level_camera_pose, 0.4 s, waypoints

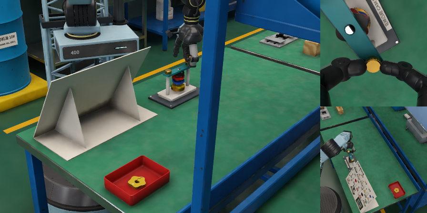R 132 665 1618, 0 100 3, -22 -3 98, 19, tips 0 -23 157, 30 106 171, 0 19 159, -30 106 171. Base. Camera 1640, 1 47 88, 100 -2 0
R533666655500600503478497598019t500500500i500500500m500500500r500500500 B500500500

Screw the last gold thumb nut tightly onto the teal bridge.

R533666654502600502559497581004t500508497i500493504m500487494r500493504
